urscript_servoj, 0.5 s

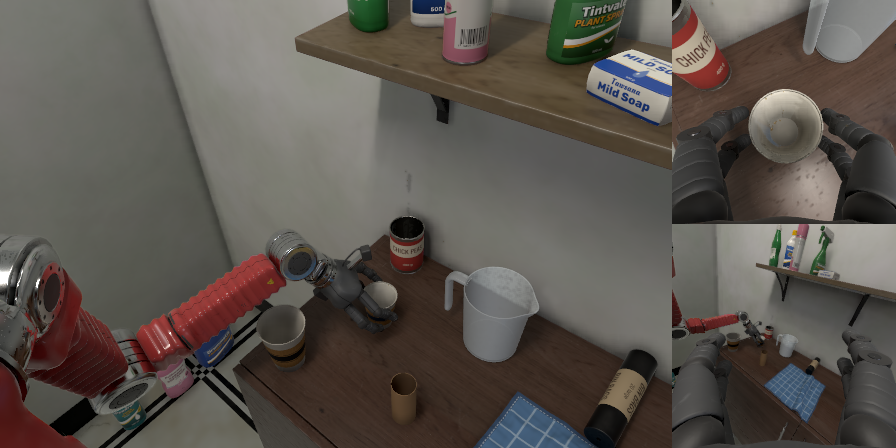R joints 12 17 11 134 98 -83 43, 373 -110 1304, 20 98 -7, 95 -18 26, 126, tips 18 -74 147, 18 74 147, -18 74 147, -18 -74 147. L joints -12 18 37 102 -145 66 -111, 398 572 916, 61 12 -78, 19 -98 0, 79, tips 18 48 147, 18 -47 147, -18 -47 147, -18 47 147. Torso joints 620. Camera 359 -85 1721, -3 75 -66, 100 -4 -9
servoj([0.2086, 0.2968, 0.1961, 2.3338, 1.7066, -1.4498, 0.7516]) # right
rq_move(0) # right
set_thumb([0.018, -0.074, 0.147]) # right
set_index([0.018, 0.074, 0.147]) # right
set_middle([-0.018, 0.074, 0.147]) # right
set_ring([-0.018, -0.074, 0.147]) # right
servoj([-0.2009, 0.3130, 0.6450, 1.7790, -2.5276, 1.1448, -1.9335]) # left
rq_move(95) # left
set_thumb([0.018, 0.048, 0.147]) # left
set_index([0.018, -0.047, 0.147]) # left
set_middle([-0.018, -0.047, 0.147]) # left
set_ring([-0.018, 0.047, 0.147]) # left
set_torso([0.620])

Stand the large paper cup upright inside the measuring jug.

servoj([-0.2049, 0.3171, 0.6488, 1.7934, -2.5248, 1.1569, -1.9258]) # left
rq_move(92) # left
set_thumb([0.018, 0.049, 0.147]) # left
set_index([0.018, -0.048, 0.147]) # left
set_middle([-0.018, -0.048, 0.147]) # left
set_ring([-0.018, 0.048, 0.147]) # left
